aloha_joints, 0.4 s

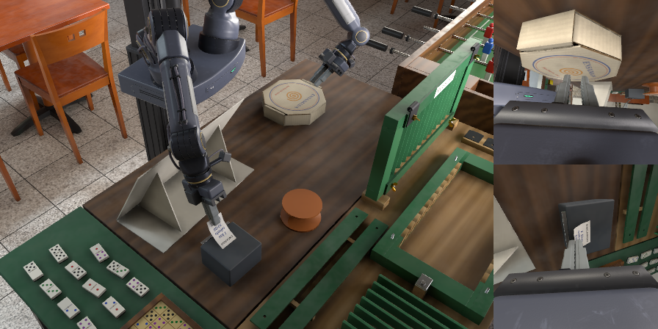R joints 28 46 -25 65 21 42 -134, 535 -596 128, 33 -7 -94, 92 -21 34, 0. L joints 11 59 -11 75 24 80 33, 465 183 96, -40 -65 -64, 86 -52 0, 18. Torso joints 576. Base. Camera 1013 -1228 1046, -38 63 -68, 86 51 0
[0.186, 1.025, -0.190, 1.315, 0.416, 1.392, 0.579, 0.16, 0.495, 0.807, -0.438, 1.129, 0.362, 0.732, -2.336, 0.00, 0.576, 0.000, 0.000, 0.000]

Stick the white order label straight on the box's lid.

[0.186, 1.025, -0.190, 1.315, 0.416, 1.392, 0.579, 0.16, 0.465, 0.789, -0.461, 1.034, 0.328, 0.844, -2.273, 0.00, 0.576, 0.000, 0.000, 0.000]
